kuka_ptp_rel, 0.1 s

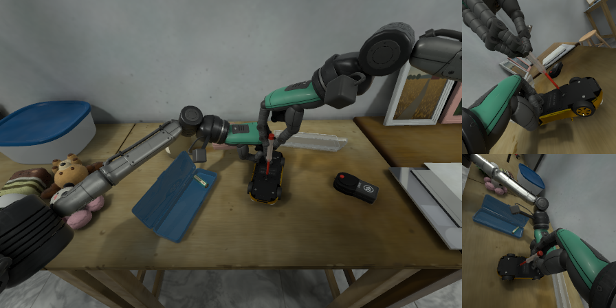R joints 118 48 -93 106 100 -51 -2, 554 -47 163, 4 8 -100, 52 85 9, 0, tips 14 41 123, 25 57 126, 7 51 124, -10 43 56, -22 41 51. L joints 74 25 -57 74 110 -54 -62, 613 -48 50, 7 -48 -87, -8 87 -49, 0, tips 21 -44 80, 17 -51 125, 6 -43 74, -10 -40 66, -23 -39 60. Torso joints 123. Base. Head 5 25. Camera 219 8 420, 75 7 -66, 8 -100 -2

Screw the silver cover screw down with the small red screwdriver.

R: PTP_REL {A1 0.03, A2 0.10, A3 -0.03, A4 0.18, A5 -0.29, A6 0.10, A7 0.48}
